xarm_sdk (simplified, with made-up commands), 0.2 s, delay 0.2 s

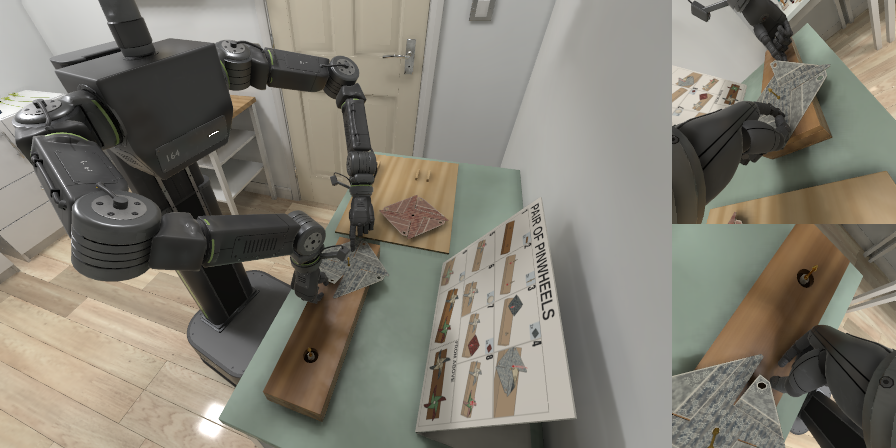R 483 -39 826, -3 57 -82, 4 -82 -57, 8, tips 12 25 105, 13 54 105, 5 37 62, -8 34 56, -18 33 50. L 458 170 810, 2 -4 -100, -49 87 -5, 0, tips 27 -66 80, 24 -93 101, 5 -34 54, -8 -31 49, -18 -31 46. Base. Camera 782 -376 1438, -43 60 -67, 84 54 -6
right.set_servo_cartesian([483.2, -38.8, 825.8, -145.2, 0.2, 2.8])
right.set_gripper_position(83)
right.move_thumb(12.5, 24.8, 104.6)
right.move_index(12.9, 53.6, 105.1)
right.move_middle(5.3, 36.9, 62.2)
right.move_ring(-8.0, 34.1, 55.8)
right.move_little(-17.9, 32.7, 49.7)
left.set_servo_cartesian([457.6, 169.7, 809.9, -177.4, -0.2, -150.8])
left.set_gripper_position(0)
left.move_thumb(27.5, -65.5, 79.5)
left.move_index(24.2, -92.7, 101.5)
left.move_middle(4.8, -34.2, 53.8)
left.move_ring(-8.1, -31.4, 49.4)
left.move_little(-18.4, -31.4, 46.1)
base.move(0.0, 0.0, 0.0)

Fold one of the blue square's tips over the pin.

right.set_servo_cartesian([481.8, -17.8, 833.5, -138.8, -0.4, 0.8])
right.move_thumb(12.4, 24.6, 104.9)
right.move_index(12.8, 53.9, 105.1)
right.move_middle(5.2, 36.9, 62.1)
right.move_ring(-8.0, 34.1, 55.9)
right.move_little(-17.8, 32.7, 49.6)
left.set_servo_cartesian([457.1, 170.4, 807.3, -178.2, 0.0, -150.9])
left.move_thumb(27.5, -65.3, 80.0)
left.move_index(24.2, -88.2, 103.2)
left.move_middle(4.8, -34.2, 53.7)
left.move_ring(-8.2, -30.8, 50.0)
left.move_little(-18.3, -31.5, 46.0)
base.move(0.0, 0.2, 0.0)
